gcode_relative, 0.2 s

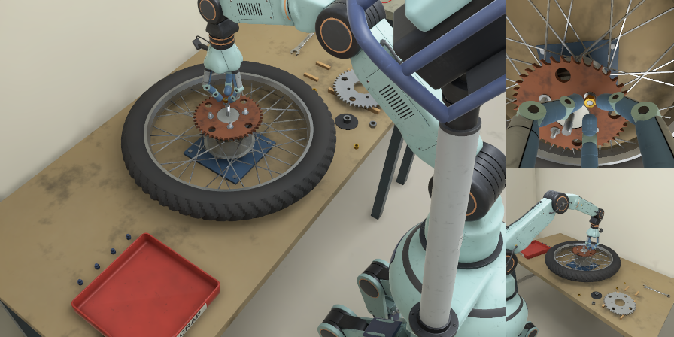R 585 23 158, -7 5 -100, -51 -86 -1, 19, tips 0 -17 146, 15 9 146, -15 8 147. Base. Camera -168 777 1083, 44 -49 -75, -76 -66 -1

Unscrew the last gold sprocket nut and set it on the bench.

G91 G1 X0.1 Y-0.1 Z-6.2 A-0.7 B0.2 C-7.5 S18.7
